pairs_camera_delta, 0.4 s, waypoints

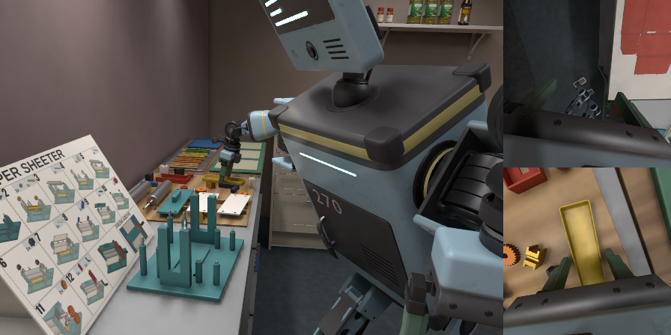R -111 39 1461, -23 92 32, 29 -25 92, 66. L 183 172 266, -3 96 27, -95 -11 30, 110. Base. Camera 471, 3 -96 -27

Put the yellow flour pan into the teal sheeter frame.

R: position x=+0 y=+1 z=+1 rotation rx=+0.0 ry=+0.1 rz=+0.4 grip=-19 | L: position x=+1 y=+1 z=+0 | base forward=+0 left=+0 turn_left=+0.0
